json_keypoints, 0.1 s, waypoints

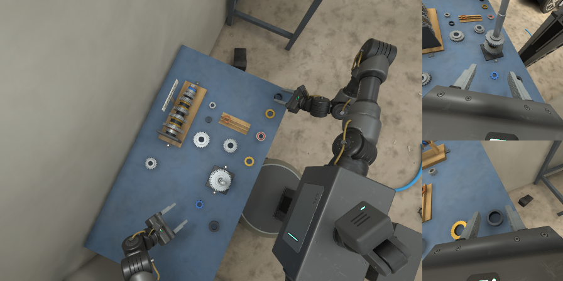R 305 -474 39, 75 -14 -65, -18 -98 0, 54. L 512 203 208, -38 -66 -64, -87 50 0, 69. Camera 467 -16 1231, 5 -10 -99, -91 -41 0
{"right": {"points": [215.0, -457.4, 116.7, 311.8, -437.3, 39.3, 298.3, -510.5, 39.1]}, "left": {"points": [557.8, 282.2, 285.3, 473.1, 224.9, 208.2, 550.7, 180.4, 207.8]}}

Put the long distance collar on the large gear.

{"right": {"points": [214.5, -458.1, 94.3, 311.4, -437.2, 17.1, 298.8, -510.6, 17.3]}, "left": {"points": [558.4, 281.7, 284.2, 474.0, 223.7, 207.3, 551.8, 179.7, 207.1]}}
